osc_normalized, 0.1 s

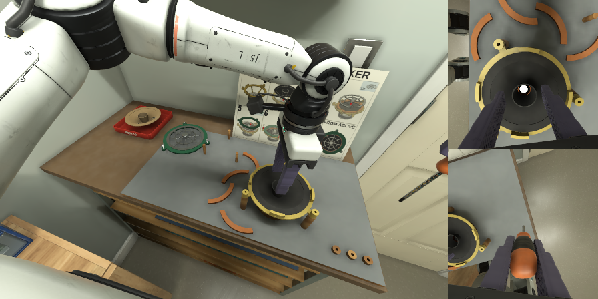R 416 -287 292, 0 0 -100, -48 -88 0, 29. L 428 -46 124, 0 0 -100, 98 18 0, 56. Base. Head 15 45. Camera 149 21 477, 68 18 -71, 26 -97 0

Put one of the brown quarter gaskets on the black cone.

[0.000, 0.000, 0.000, 0.000, 0.000, 0.000, 0.70, -0.022, 0.141, 0.008, -0.002, 0.004, 0.212, 0.44, 0.000, 0.000, 0.000, 0.000, 0.000]
